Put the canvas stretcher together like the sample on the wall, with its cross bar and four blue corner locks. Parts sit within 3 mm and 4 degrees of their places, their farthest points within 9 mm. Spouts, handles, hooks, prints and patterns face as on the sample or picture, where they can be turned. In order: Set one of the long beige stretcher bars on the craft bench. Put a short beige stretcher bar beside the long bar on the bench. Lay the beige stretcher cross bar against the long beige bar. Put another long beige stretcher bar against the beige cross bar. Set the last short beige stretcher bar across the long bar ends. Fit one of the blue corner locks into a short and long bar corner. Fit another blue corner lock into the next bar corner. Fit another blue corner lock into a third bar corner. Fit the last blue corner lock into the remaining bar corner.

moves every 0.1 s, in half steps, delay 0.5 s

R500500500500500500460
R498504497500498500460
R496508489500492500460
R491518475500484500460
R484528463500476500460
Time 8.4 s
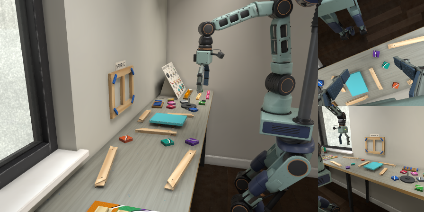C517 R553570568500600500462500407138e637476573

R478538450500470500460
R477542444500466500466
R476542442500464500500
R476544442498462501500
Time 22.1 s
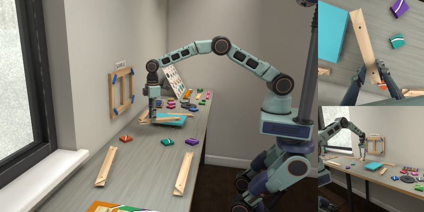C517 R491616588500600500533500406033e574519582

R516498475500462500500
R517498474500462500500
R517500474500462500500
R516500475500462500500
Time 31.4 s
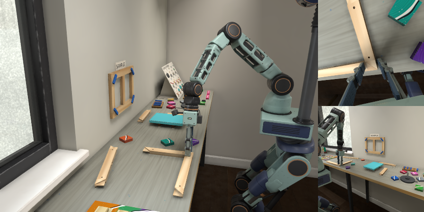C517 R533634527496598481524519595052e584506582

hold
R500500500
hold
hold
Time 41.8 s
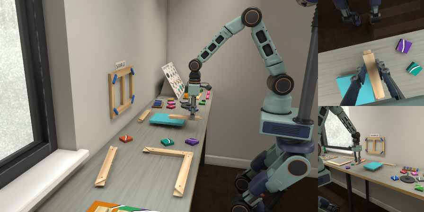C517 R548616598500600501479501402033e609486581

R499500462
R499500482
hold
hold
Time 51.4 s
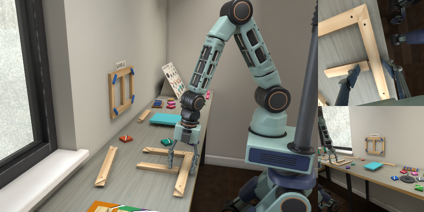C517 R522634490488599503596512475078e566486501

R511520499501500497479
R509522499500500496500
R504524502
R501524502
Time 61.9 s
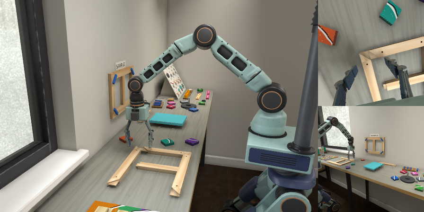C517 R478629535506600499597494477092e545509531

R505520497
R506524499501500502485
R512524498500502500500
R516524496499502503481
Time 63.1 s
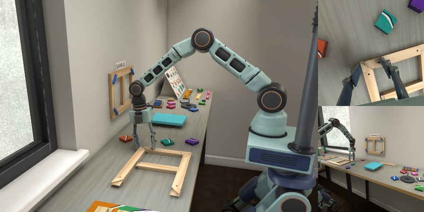C517 R484634538515599497596485475060e543513534

R500530500
R500528500
R500524500500498504493
R500522500500498504504
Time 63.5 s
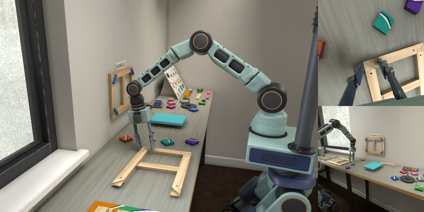C517 R484633538519598495595480475045e541516534

R500518500
R500514500501498506519
R495502503
R490486503
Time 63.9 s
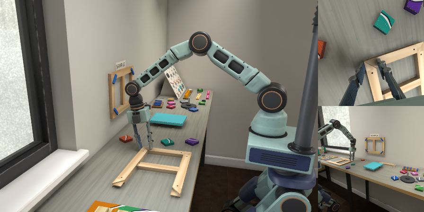C517 R483633538519598495595480474041e541516534

R494474501
R501470497
R505474497
R506478499
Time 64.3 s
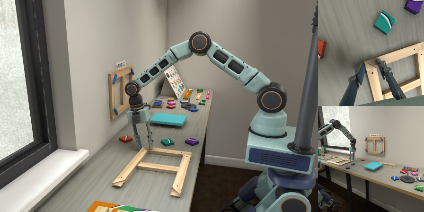C517 R483634538519598496595480475046e541516534

R504488500
hold
R500500500
hold
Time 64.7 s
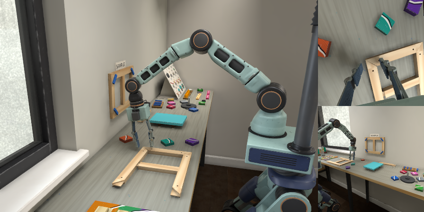C517 R482629539518598496595482475059e543513533

R500498500
R500490500
R497478502500500500492
R485464511499500503500
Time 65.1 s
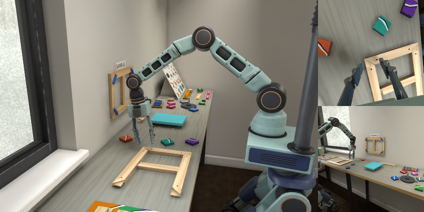C517 R483626538517598496595482475059e544511533

R469456522500500504500
R447468537502498508500
R427486549502496512500
R419500556503496514500
R420502557503498514500
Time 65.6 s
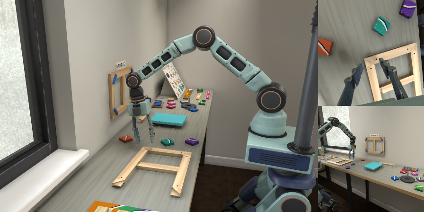C517 R483624539517598496595482475057e545510533

R427502549502498512500
R434502545502498512500
R452502532503498510500
R472500520504498507500
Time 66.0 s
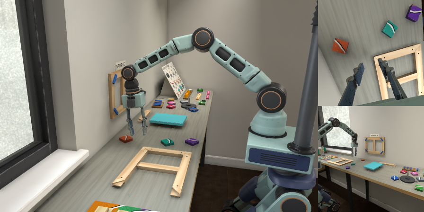C517 R470617547510599497597489477051e542516536

R489500509
hold
hold
R500500500
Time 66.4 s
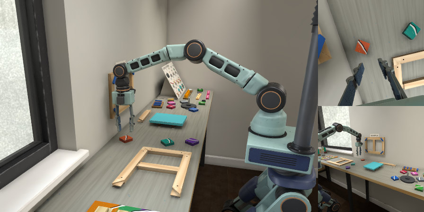C517 R456617557503600499598497478051e537526538

hold
B500498500
B500496500
B501493500
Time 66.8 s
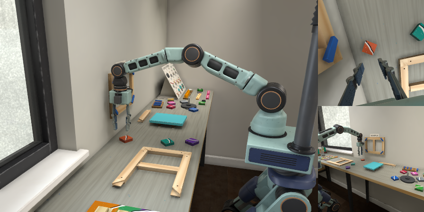C517 R453617559500600500598500479051e535529538

B501491500
B502488500
R500500500 B502485500
B502482500
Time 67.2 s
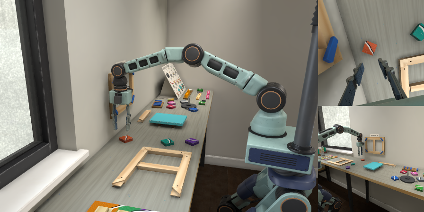C517 R453617560500600501598500479051e535528538

B502479500
B503477501
B503476501
B503473500
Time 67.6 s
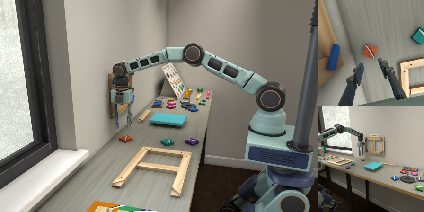C517 R454617565500600501598500479051e537528544

B503471500
B504469500
B504468500
B504466500
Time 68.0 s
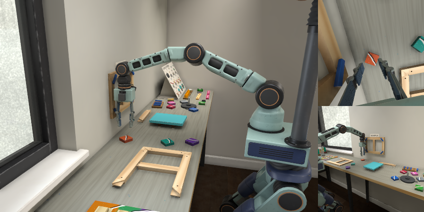C517 R456617574500600500598500479051e539528553

B504464501
B505463501
B505462500
B505461500
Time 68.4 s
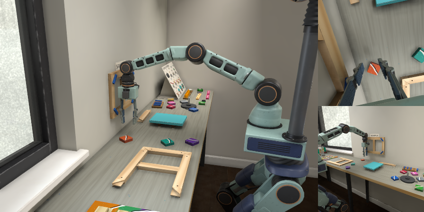C517 R460617585500600500598500479051e542528562

B505461500
B505460501
B504460501
B504460500
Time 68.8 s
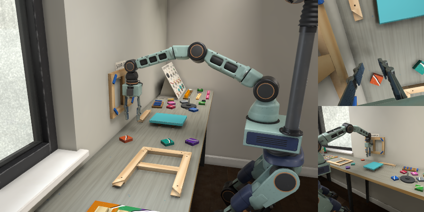C517 R463617600500600501598500479051e546528577

B505460500
B505460500
B505461500
B504462500
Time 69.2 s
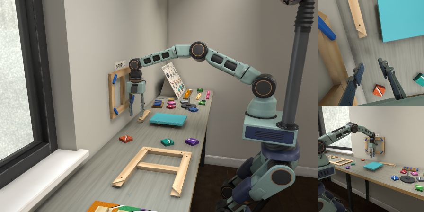C517 R468617617500600500598500479051e550528594

B504463501
B505464501
B505465500
B504467500
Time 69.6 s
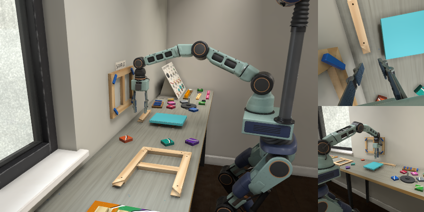C517 R472617634500600500598500479051e555528610

B503468500
B503470501
B504473501
B504475500
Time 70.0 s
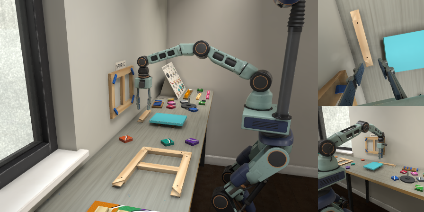C517 R476617649500600500598500480051e559528626

B503476500
B502478500
B502481500
B502484500
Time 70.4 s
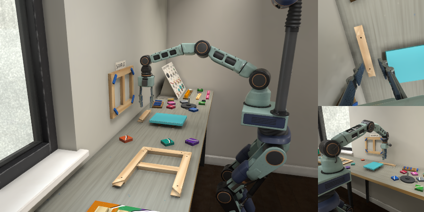C517 R480617662500600500598500480051e563528640

B502487500
B501490500
B501492500
B500495500
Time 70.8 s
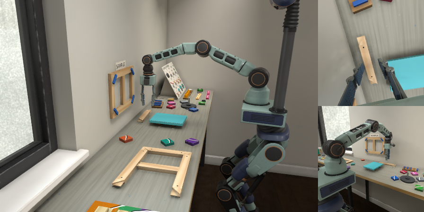C517 R482617672500600500598500480051e565528650

B500498500
hold
hold
hold
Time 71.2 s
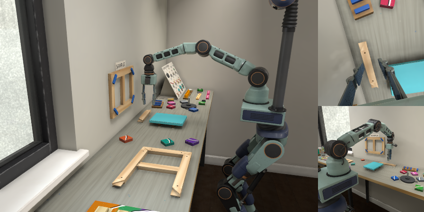C517 R484617677500600500598500480051e567528655

R496508500
R489520501
R480536502500502500500
R476546502
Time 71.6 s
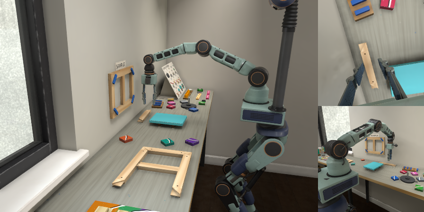C517 R484617678500600500598500480051e567528657

R480546502
R488540502
R494536501
R497534499
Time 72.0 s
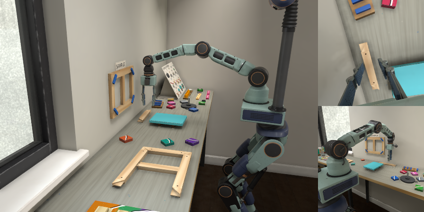C517 R482621678500600500598500479051e565533657

R499530498
R500522500
R500514500
hold
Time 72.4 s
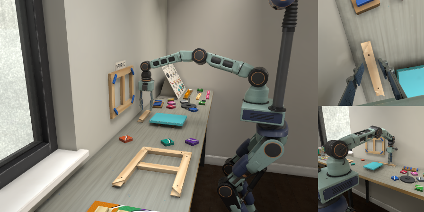C517 R479629678500600500598500479051e562541656

hold
R500498500500502500473
hold
R500500500
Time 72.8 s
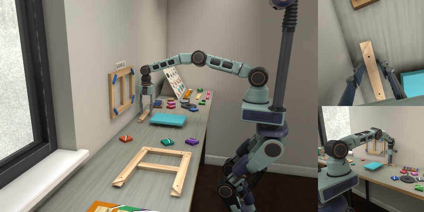C517 R479635678500600500598500479051e561544656

hold
hold
hold
hold
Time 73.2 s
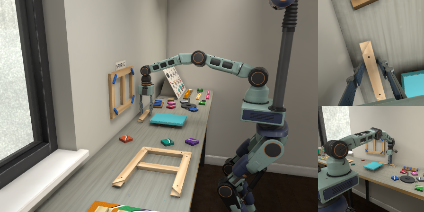C517 R479635678500600500598500478046e561544656

hold
R500488500
R500472500
R500444500
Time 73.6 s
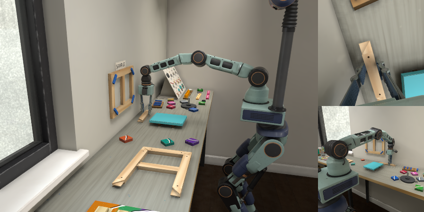C517 R479635678500600501598500478033e561544656

R504426495
R511424471500508500500
R520436442499518498500
R524462417499526498500
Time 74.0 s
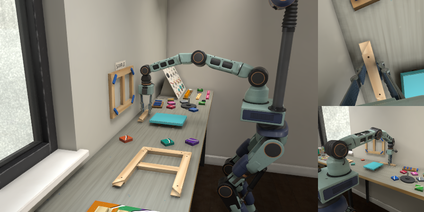C517 R479634678500600501598500478033e561544656

R529486405499530498500
R529498398499532498500
R526498397499534498500
R525500398499534498500
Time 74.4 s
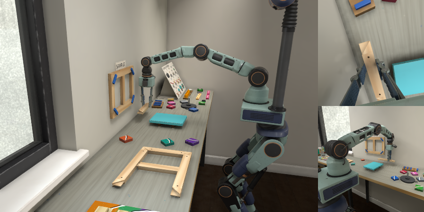C517 R480619674499600501597501474033e564534655

R524500397499534498500
R522500398500534500500
R524500397500534500500
R524500397499534498500
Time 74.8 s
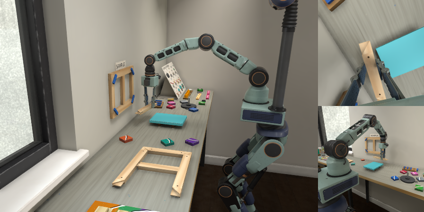C517 R486616654500600501588500453033e568519647

R523498399499534498500
R522498398497534499500
R524500397497534499500
R523500399500534500500
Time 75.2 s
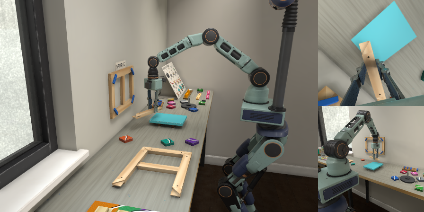C517 R491616631500600501573501432033e571511635

R522500398500534500500
R522500398500532500500
R523500399499532498500
R524500397499534498500
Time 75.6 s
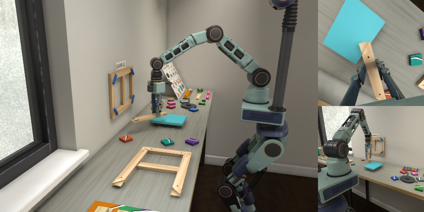C517 R496616609500600500553500415033e573507623

R523500399500534500500
R524500397500534500500
R524498397500534500500
R523500399500534500500
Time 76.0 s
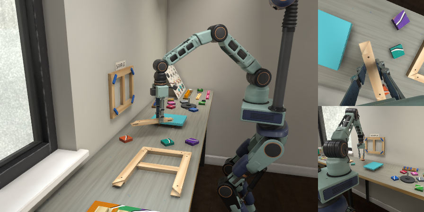C517 R501616587500600500531500405033e575506611

R522500402498534501500
R521500407498532501500
R520498417500528500500
R514500439500520500500
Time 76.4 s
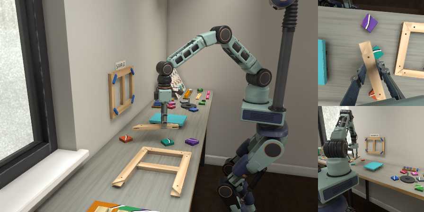C517 R506616565500600500505500400033e577507599

R508500461498512501500
R504500484
hold
R500500500500500500500
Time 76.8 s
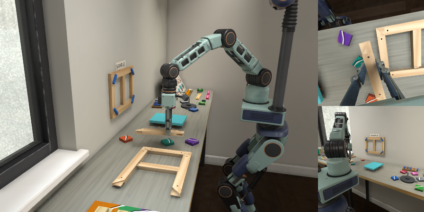C517 R510616544500600500481500402033e579511587

hold
hold
B500502500
B499505500
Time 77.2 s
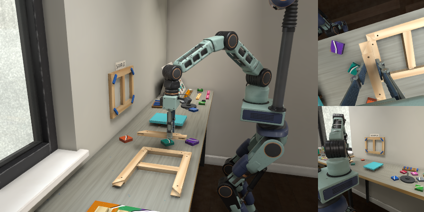C517 R512616537500600500473500404033e580514582

B498509500
B497512500
B497516500
B497519500
B496523500
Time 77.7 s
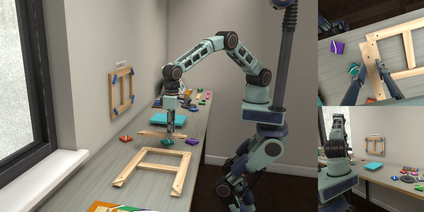C517 R512616537500600500473500404033e580514581

B495525501
B494528501
B494530500
B494533500
